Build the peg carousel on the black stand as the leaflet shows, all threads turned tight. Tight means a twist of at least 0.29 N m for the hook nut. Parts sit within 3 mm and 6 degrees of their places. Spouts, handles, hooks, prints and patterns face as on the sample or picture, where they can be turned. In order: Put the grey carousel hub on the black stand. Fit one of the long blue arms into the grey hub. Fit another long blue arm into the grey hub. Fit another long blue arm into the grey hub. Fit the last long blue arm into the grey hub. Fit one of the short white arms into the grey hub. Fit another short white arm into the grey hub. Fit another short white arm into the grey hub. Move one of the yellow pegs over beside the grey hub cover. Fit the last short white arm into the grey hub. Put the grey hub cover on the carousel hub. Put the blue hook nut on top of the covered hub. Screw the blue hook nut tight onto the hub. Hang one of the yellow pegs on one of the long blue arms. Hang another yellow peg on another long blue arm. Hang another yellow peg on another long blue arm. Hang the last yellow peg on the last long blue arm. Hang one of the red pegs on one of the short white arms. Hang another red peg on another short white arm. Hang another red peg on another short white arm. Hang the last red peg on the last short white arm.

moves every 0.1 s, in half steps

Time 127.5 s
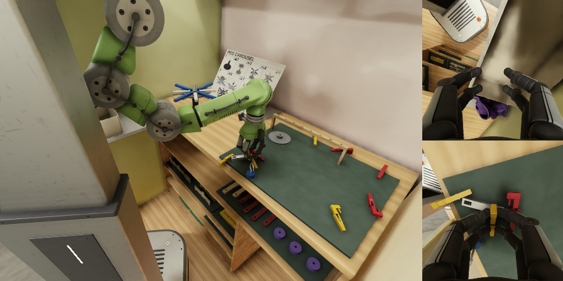C537 R538629402500600501589499545008t518491647i518514647m482510647r482489647e465578379 L371601442505599510413500549038t518527647i518473647m482473647r482527647e362571366

R500482500
R503464500
R519460508
R539470518
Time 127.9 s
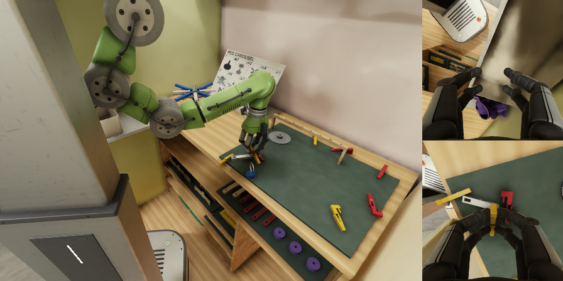C537 R541622403501600501589499545008t518491647i518514647m482510647r482489647e468576380 L371601442505599510413500549038t518527647i518473647m482473647r482527647e362571366

R565488533
R584508542
R584522542
R570528537
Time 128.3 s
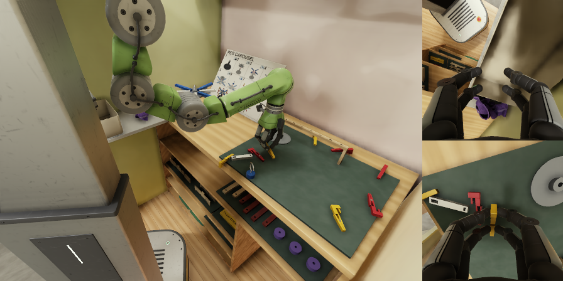C537 R558625412499600500589500545008t518491647i518514647m482510647r482489647e485575386 L371601442505599510413500549038t518527647i518473647m482473647r482527647e362571366

R546530525
R524526515
R509520506
R504516502
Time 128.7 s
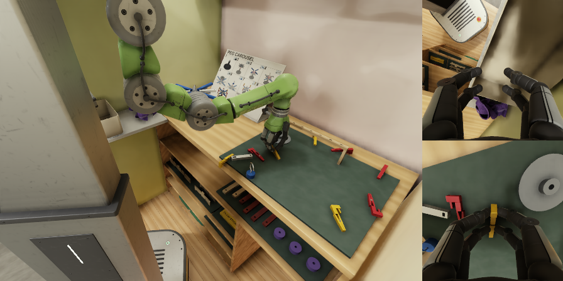C537 R564630415500600500589500545008t518491647i518515647m482510646r482488647e492575389 L371601442505599510413500549038t518527647i518473647m482473647r482527647e362571366

hold
R500506497
R500504497500500500500
hold
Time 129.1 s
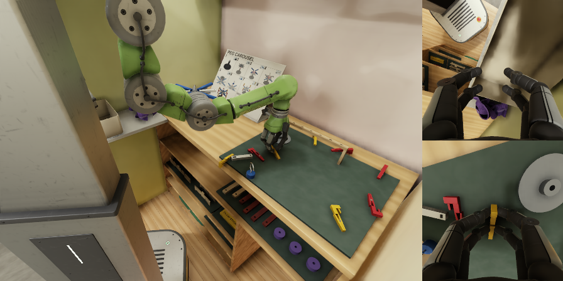C537 R564631416500600500589500545008t518491647i518515647m482510646r482488647e492576389 L371601442505599510413500549038t518527647i518473647m482473647r482527647e362571366

R499502496
hold
Rt500503499i500495498m500499500r500502499
Rt500501500i500498500r500501500
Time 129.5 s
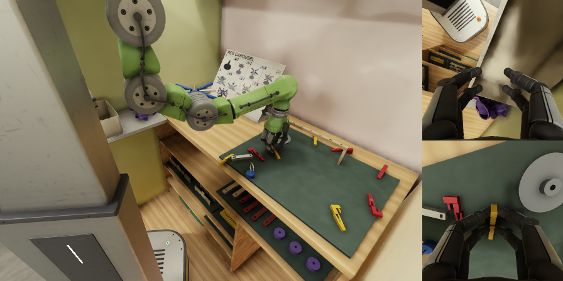C537 R564631415500600500589500545008t518491647i518515647m482510646r482487647e492576389 L371601442505599510413500549038t518527647i518473647m482473647r482527647e362571366

R499502496t500499500i500501500m500501500r500499500
Rt500499500i500502500m500501500r500499500
R499500498t500498500i500502500m500502500r500498500
Rt500497500i500503500m500503500r500497500
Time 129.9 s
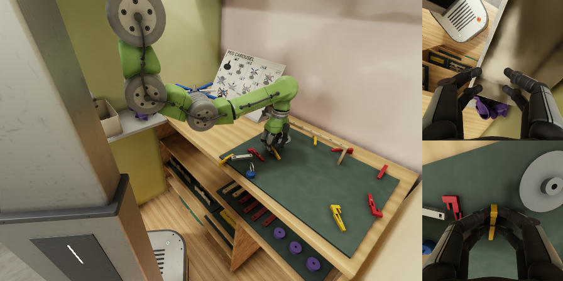C537 R564632415500600500589500545012t518489647i518517647m482511646r482486647e492576389 L371601442505599510413500549038t518527647i518473647m482473647r482527647e362571366

Rt500493500i500505500m500506500r500494500
R497488500t500492499i500505499m500507500r500494500
R497476500i500502499m500506500r500497500
R496464498i500500499
